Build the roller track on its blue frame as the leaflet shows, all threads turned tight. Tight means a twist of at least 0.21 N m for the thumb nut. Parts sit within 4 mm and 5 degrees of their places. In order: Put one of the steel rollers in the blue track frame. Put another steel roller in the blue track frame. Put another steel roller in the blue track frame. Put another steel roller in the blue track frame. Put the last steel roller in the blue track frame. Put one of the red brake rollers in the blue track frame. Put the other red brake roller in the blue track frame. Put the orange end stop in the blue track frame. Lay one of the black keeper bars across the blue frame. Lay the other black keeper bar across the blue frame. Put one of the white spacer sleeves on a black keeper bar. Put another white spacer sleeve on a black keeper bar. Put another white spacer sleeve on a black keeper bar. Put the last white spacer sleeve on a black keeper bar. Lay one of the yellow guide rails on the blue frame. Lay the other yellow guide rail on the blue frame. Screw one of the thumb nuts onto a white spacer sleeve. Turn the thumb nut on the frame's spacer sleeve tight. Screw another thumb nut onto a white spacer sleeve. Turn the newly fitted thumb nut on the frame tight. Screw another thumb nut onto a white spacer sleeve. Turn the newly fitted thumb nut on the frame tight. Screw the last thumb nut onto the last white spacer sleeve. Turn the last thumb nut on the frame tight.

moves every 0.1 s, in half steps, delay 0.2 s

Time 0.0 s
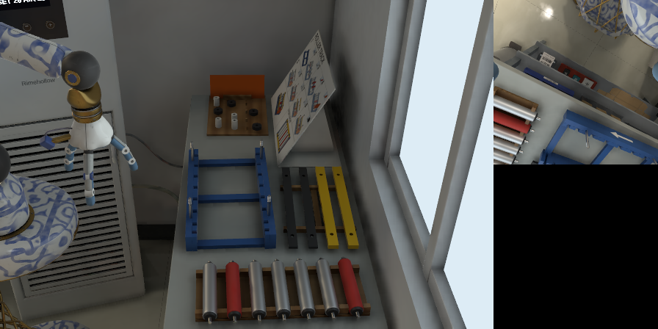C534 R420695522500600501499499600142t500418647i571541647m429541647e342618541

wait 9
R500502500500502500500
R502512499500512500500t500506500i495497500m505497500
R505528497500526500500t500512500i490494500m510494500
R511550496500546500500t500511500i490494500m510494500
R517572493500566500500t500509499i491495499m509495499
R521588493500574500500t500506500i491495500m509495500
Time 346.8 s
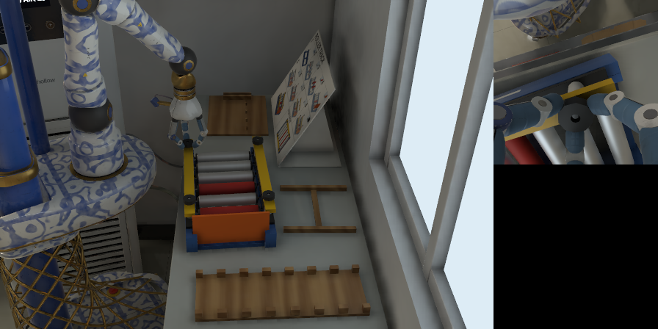C534 R458737622500600500584500554026t500479646i517510646m481510646e404619596

R498500501501610502500
R498500501500610500500
R498500501500608500500
R498498501500608500500
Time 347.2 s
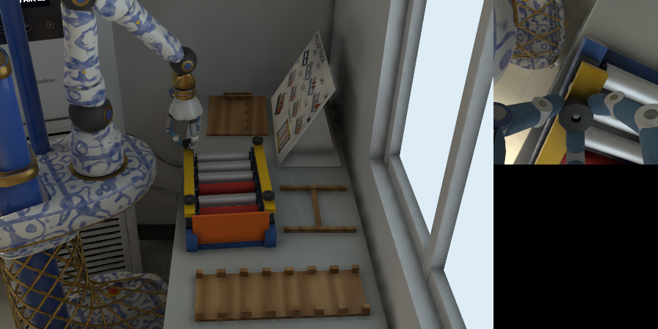C534 R458737622499600500597501477026t500479645i517511646m481511646e403618600

R498498501500610500500t500506498i491494496m510494495
R498500501500610500500
R500500500500608500500
R500498500500608500500
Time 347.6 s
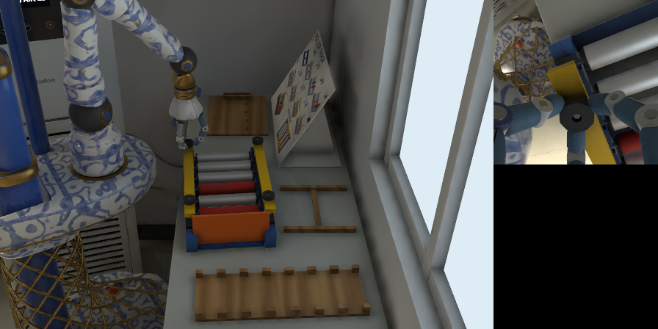C534 R458737622499600500544500410026t500480645i518511646m482511646e403618602

R498498501500602500500
R498500501500566500500
R498500501500526500500
hold
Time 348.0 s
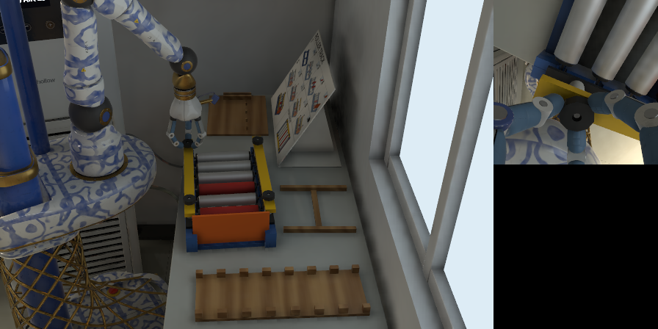C534 R458737622499600500487500401026t500479646i519510646m483511645e402618603

hold
R500498500500496500500t500504498i492496496m506495497
R500498500500492500500t500502499i497499499m502498499
R498500501500482500500t500499500i501500500m500501500
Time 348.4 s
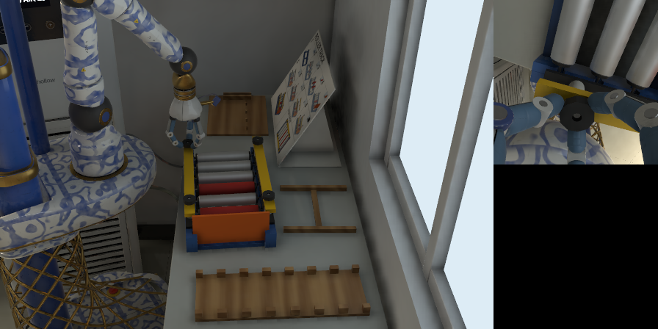C534 R458737622499600500487500401026t500479646i519510646m482511646e402618603

R498500501500468500500t500499500i501501500m499501500
R500498500500438500500t500498500i502500500m499501500e503500489
R500498500500410500500t500497500i502500500m498502500
R500500500500396500500t500497500i502500500m498502500
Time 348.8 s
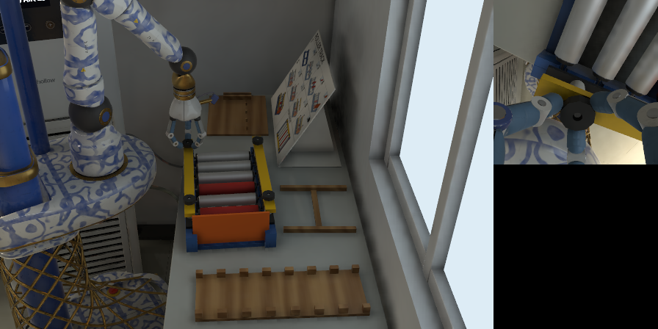C534 R458737622499600500521500402031t500477646i521512646m481512646e402618602

R500500500500394500500
R500500500500394500500i501501500m498501500
R502500499500394500500t500498500i501501500m498500500
R500500500500394500500t500498501i501501500
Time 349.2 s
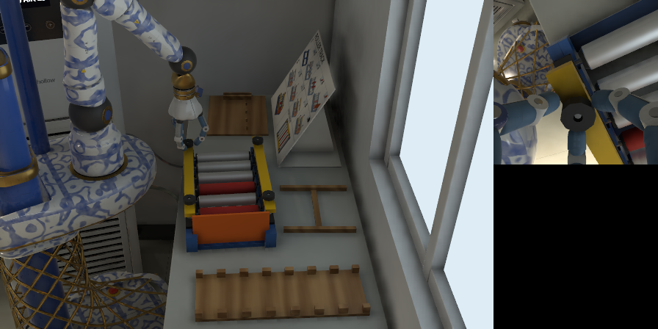C534 R458737622500600500583500444035t500475646i523512646m479514646e403618600

R500500500500394500500i501501500m498500501e504502484
R500500500500394500500
R500500500500394500500
R500498500500394500500
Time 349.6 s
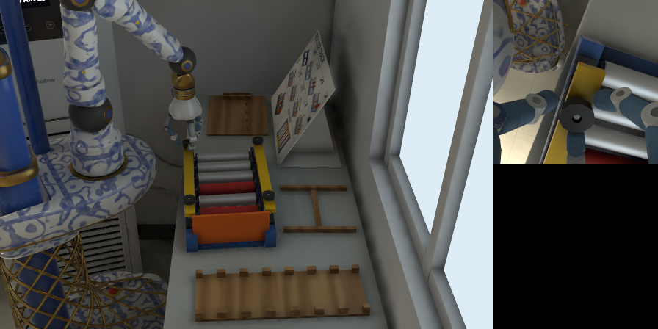C534 R458737622500600500600500507038t500473647i524513646m477514647e403619598

R500498500500394500500e509504476
R502500499500394500500
R500500500500394500500e517508461
R500500500500394500500
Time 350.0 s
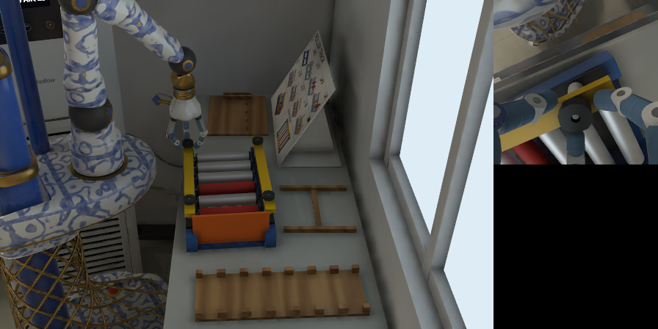C534 R458737622500600501567500575039t500473647i524513646m476514647e405619593

R500498500500394500500e523516443
R502498499499396498500
R502500499499396498500e530528435
R500500500500394500500
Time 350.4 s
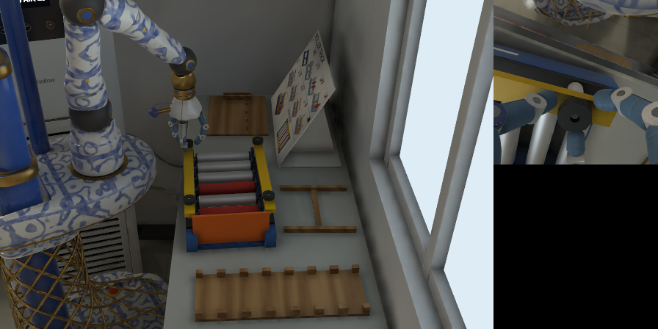C534 R458737622500600501496499600039t500473647i524513646m476514647e409622581

R501500502500394500500
R500498500499396498500
R500498500499396498500
R500500500499396498500e541550439
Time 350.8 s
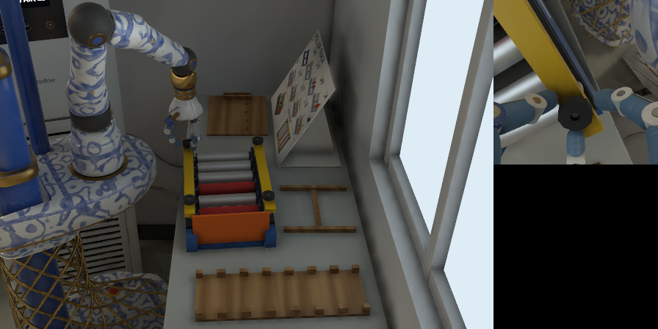C534 R458737622500600501428499569039t500473647i524513646m476514647e417630567

R502500499499402498500
R502500499500438500500
R500500500498476501500
hold
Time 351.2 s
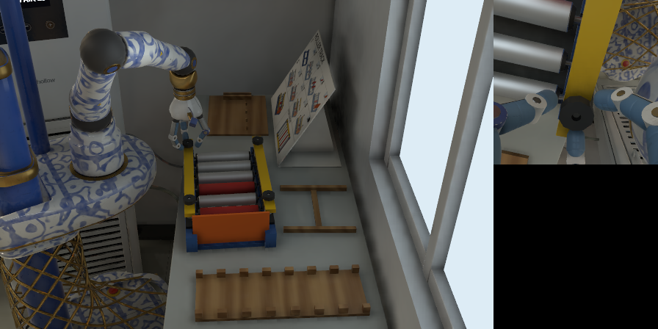C534 R458737622500600501401499512039t500473647i524514646m476514647e424639557

hold
Rt500503500i498499500m503498500
R498500501500504500500t500505500i493496500m505497500
R498500501500506500500t500505500i491495500
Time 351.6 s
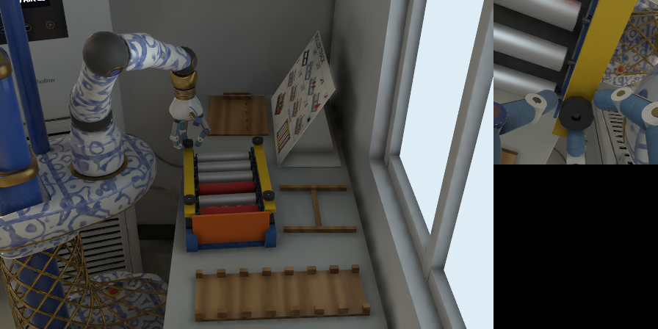C534 R458737622499600500400499510038t500473647i524513646m477513647e424639557

R500500500500510500500t500505500i496498500m505497500
R500500500500520500500t500501500i499500500m505497500
R500500500500536500500t500503498i496498498m503498498
R499500498500568500500t500506497i491495496m507496496
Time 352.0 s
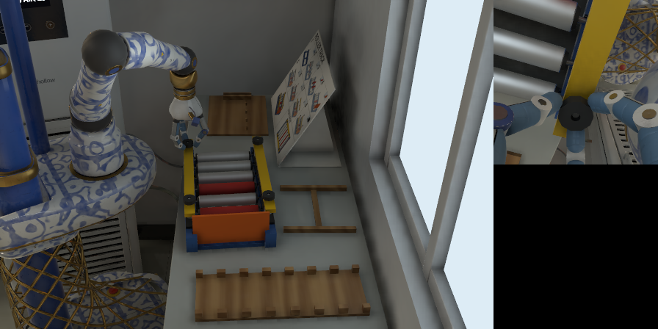C534 R458737623499600500402499521028t500477647i519511647m482511647e423638559

R499500498500596500500t500507497i490495496m507496496
R498500501500610500500i490495496m508495496
R498500501500614500500t500508498i490495496m509494496e461458564
R498500501500614500500t500509497i489495495m510494495
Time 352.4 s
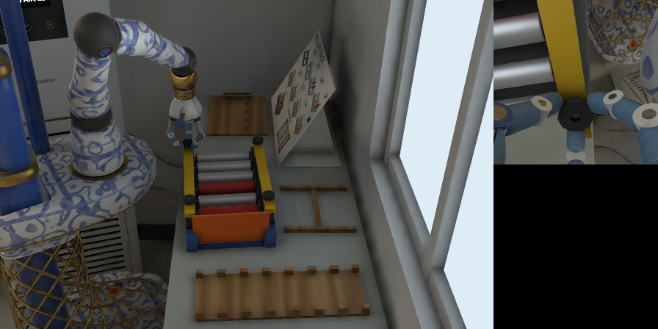C534 R458737622500600500430500572026t500478646i518510646m482510646e417629569

R498500501503614501500m511494495
R498500501503614501500t500509496i489494495
R498500501500612500500
R498500501498612501500
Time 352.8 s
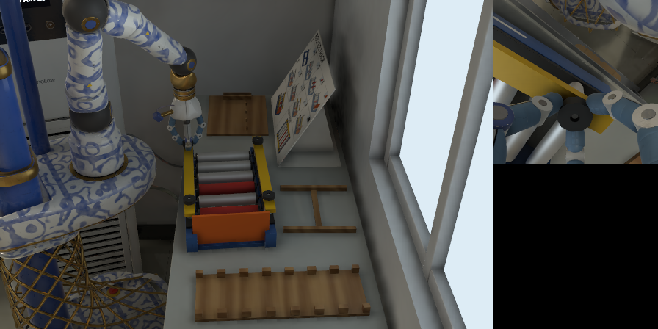C534 R458737622500600500516500599026t500478646i517510646m482510646e409622583

R498500501500614500500
R497500499503614501500
R497500499503614501500
R498500501500612500500
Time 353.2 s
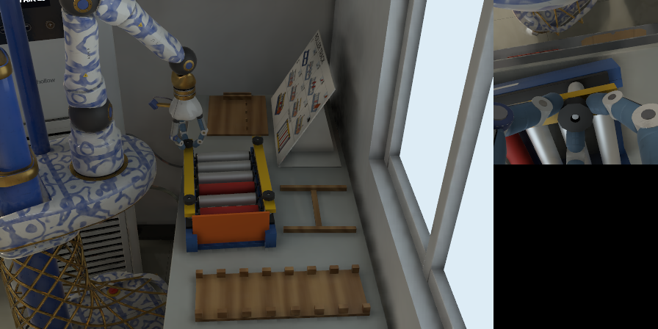C534 R458737622500600500583500555026t500479646i517510646m482511647e404619595

R498500501498612501500
R497500499500614500500
R498500501500614500500
R497500499500614500500
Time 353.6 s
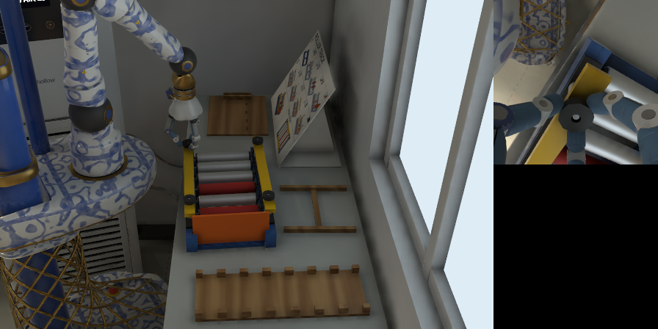C534 R458737622500600500597500477026t500479646i518510647m482511646e403618600

R498500501500614500500
R497498499500614500500
R497498499500614500500
R498500501500612500500
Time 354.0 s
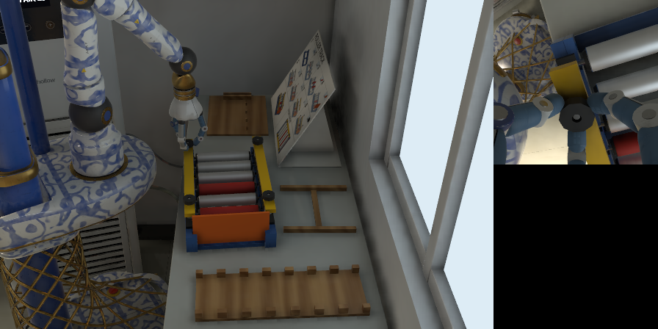C534 R458737622500600500549500413026t500479646i519510647m483511646e402618602

R498500501500606500500
R497498499500568500500t500507497i487495494m509492495
R497498499500526500500
hold
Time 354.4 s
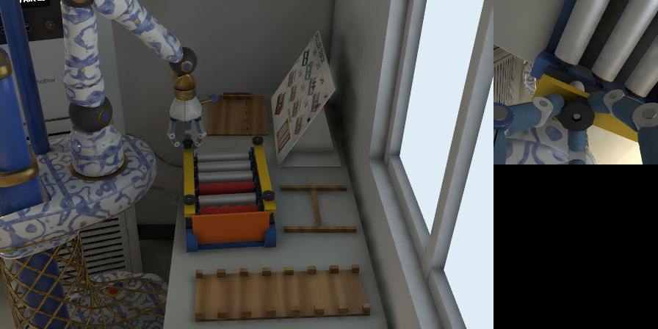C534 R458737622500600500491500400026t500479646i519510647m483511646e402618603

hold
R498498501500496500500t500506498i490496496m507494497
R498498501500492500500t500502499i497499499m502498499
R498500501500480500500t500499500i501500500m499500500
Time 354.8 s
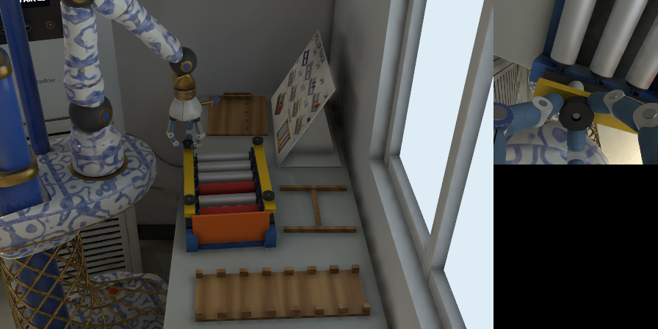C534 R458737622500600500490500401026t500479646i519510647m483511646e402618603

R497500499500466500500t500499500i501500500m499501500
R498498501500436500500t500498500i501500500m499501500e502500487
R500498500500408500500t500497500i502500500m498502500
R500500500500392500500t500496500i503501500m497502500
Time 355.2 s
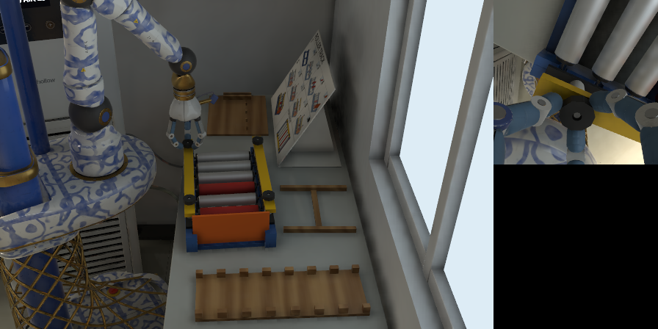C534 R458737622500600500524500403031t500477646i521512647m481512647e402618602

R500500500500390500500t500498500i503500499
R500500500501390502500t500499500i502501499m497501500
R500500500501390502500t500499500
R500500500500392500500i500501500e504500486
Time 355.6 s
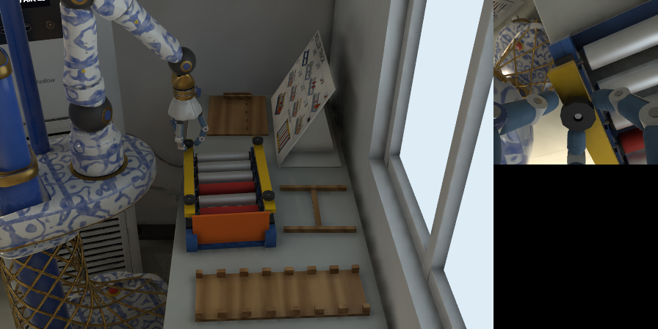C534 R458737622500600500580500440036t500474646i524512646m478513647e403618601

R500498500500392500500
R500498500500390500500m499500500
R500500500500390500500
R500500500500390500500e507504480
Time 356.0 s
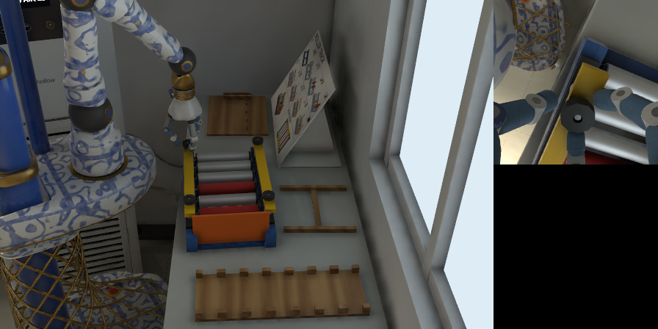C534 R458737622500600500597500525038t500473646i524513646m477513647e404618598

R500500500500390500500
R502500499500392500500e512506465
R502500499500392500500
R501498502500392500500
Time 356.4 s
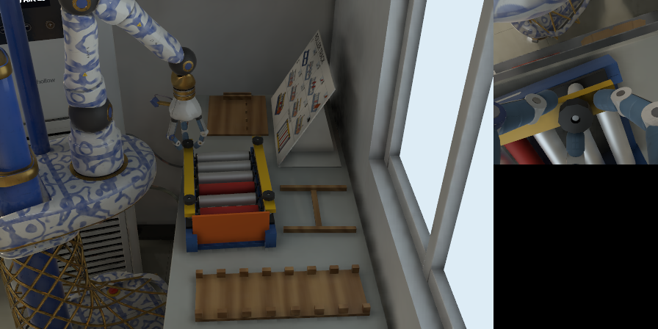C534 R457737622499600500559500581038t500473646i524513646m476513647e405619593

R500498500500392500500e523518439
R500498500499392498500
R502500499499392498500
R500500500500392500500
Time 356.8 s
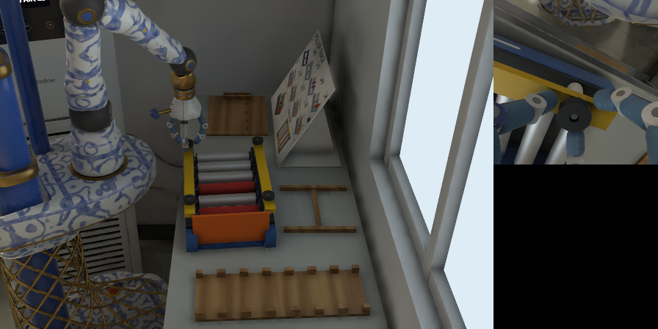C534 R458737622499600500484500599038t500473646i524513646m476513647e410623581

R500500500500390500500e541540426
R502500499500392500500
R500500500499392498500
R501498502499392498500
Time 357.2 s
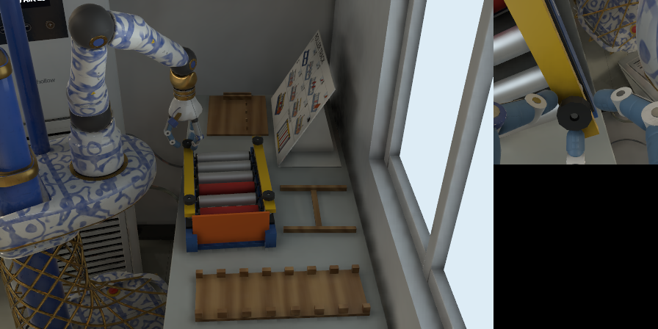C534 R458737622499600501413499550038t500473646i524513646m476513647e418631566

R500498500499400498500e538554446
R502500499500436500500
R500500500500474500500
hold
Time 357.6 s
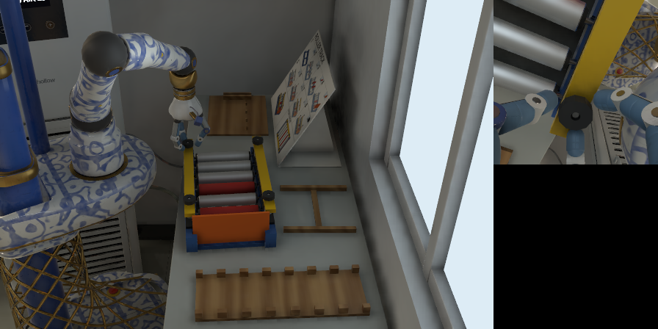C534 R458737622500600501400500495038t500473646i524513646m476513647e425641555

hold
R500500500500504500500t500502500i498499500m503499500
Rt500508500i493496500m507496500
R500500500500506500500t500502500i497499499m503498499
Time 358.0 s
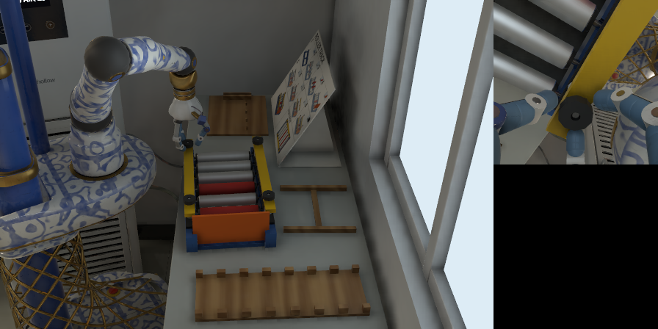C534 R458737622500600500400500494038t500473646i523513646m477513647e425641556

R500500500500510500500t500509497i487493495m513493495
R500500500500520500500t500499500i497499500m501500500
R500500500500536500500t500502499i497499499m503498498
R500500500500564500500t500511495i486493493m514491492
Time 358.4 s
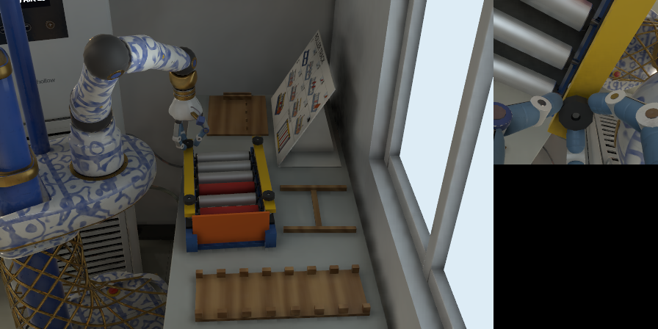C534 R458737622500600500400500502027t500478646i519510646m482511646e424640557

R500500500501592502500t500517492i480489488m521487488
R500500500501606502500t500517492i479489488m521487488
R499498498500606500500t500519491i477488486m523487486
R497498499500606500500t500521490i474486484m525486484
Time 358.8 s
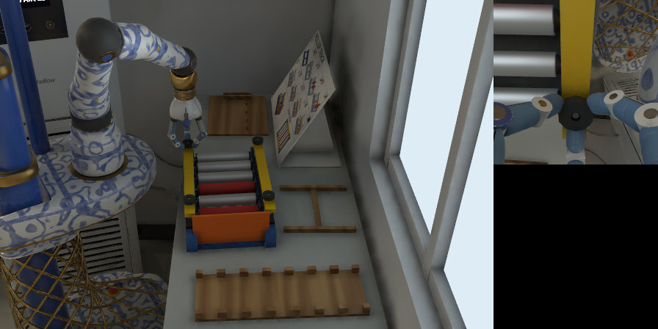C534 R458737622499600500424499565024t500479645i518510645m483510645e418631566

R497500499500608500500t500521489i473485482m527485482
R497500499501608502500
R498498501501606502500t500521489e473476562
R498498501500606500500
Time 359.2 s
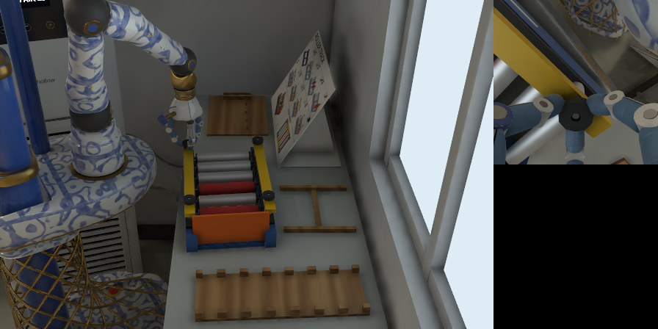C534 R458737622500600500491500600024t500480645i517510645m482509645e410623581

R497500502500608500500
R497500502500608500500
R497500499501608502500
R498500501501608502500
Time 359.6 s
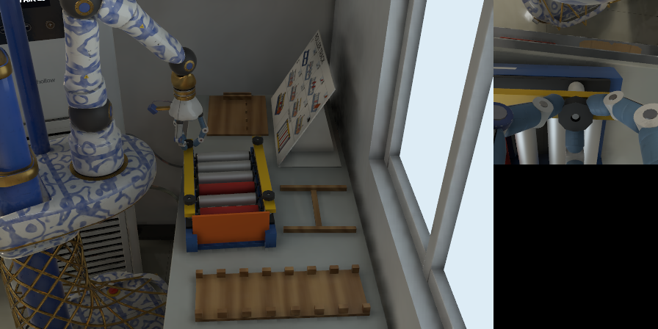C534 R458737622500600500556500583024t500480645i517510645m482509645e405619594

R497498502500606500500
R497498502500606500500
R497500502500608500500
R498500501500608500500i472488482m525481482
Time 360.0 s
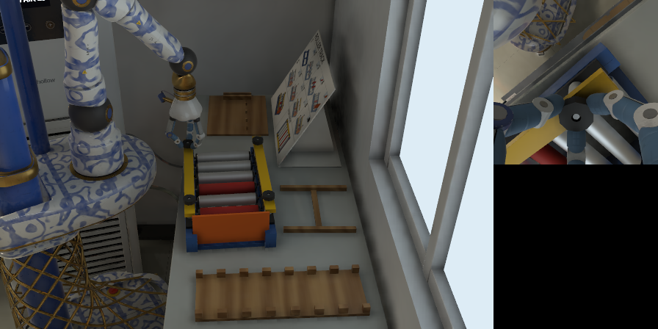C534 R458737622500600500598500520024t500480645i518507645m484513645e404618599

R498498501502608499500i470493483m523476482
R500498500502608499500i469496482m519473482
R500498500500608500500i467498482m517471482
R500498500500608500500i467500482m516470482
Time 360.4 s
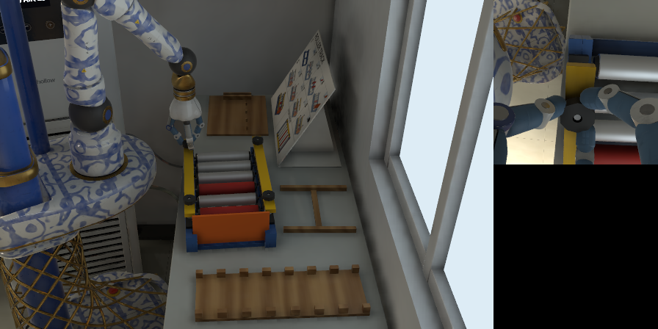C534 R458737622500600500584500446023t500482644i520502644m489518644e403618601

R500498500500604500500
R499498498500582500500t501519490i466503483m515467482
R499500498500464500500t501519490i465506483m513465482
Rt501519490i465508484m511463482
